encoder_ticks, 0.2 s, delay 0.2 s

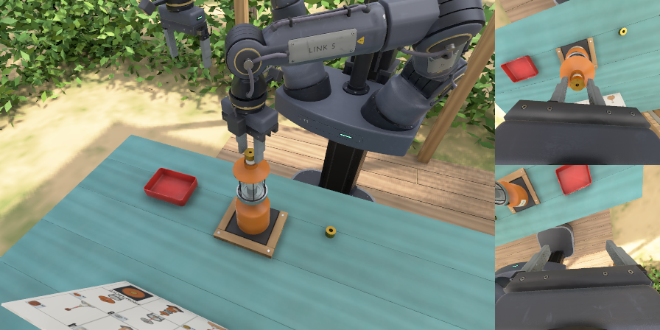R joints -11 6 -18 93 -18 80 -4, 401 -330 371, 0 0 -100, 0 -100 0, 110. L joints -17 56 31 62 -41 84 -139, 531 -45 281, 0 0 -100, 14 99 0, 37. Torso joints 541. Base. Camera 894 230 710, -55 -43 -72, -59 81 -4
1918,2111,1843,3107,1838,2957,2008,110,1858,2681,2405,2755,1577,3004,471,37,541,0,0,2048

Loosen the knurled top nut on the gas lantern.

1918,2111,1843,3107,1838,2957,2008,110,1861,2681,2411,2759,1570,3000,423,0,541,0,0,2048
